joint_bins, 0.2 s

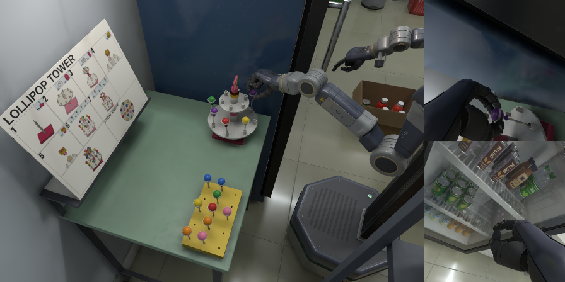R joints -30 -53 25 126 -5 -44 22, 261 -311 855, -2 -21 -98, 100 -7 0, 0, tips 33 78 95, 29 110 122, 6 40 64, -10 37 59, -22 38 55. L joints -27 6 13 102 -3 -46 -26, 545 98 947, 51 19 -84, -76 55 -34, 17, tips 15 -31 124, 24 -64 125, 7 -63 125, -10 -43 56, -22 -42 51. Torso joints 660. Base. Camera 303 864 1652, 30 -55 -78, -89 -46 -1

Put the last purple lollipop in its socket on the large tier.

128 128 128 128 128 128 128 0 128 128 128 128 128 128 128 128 128 128 128 128 128 128 128 128 126 128 126 127 131 129 6 128 128 128 128 128 128 128 128 128 128 128 128 128 128 128 128 128 128 128
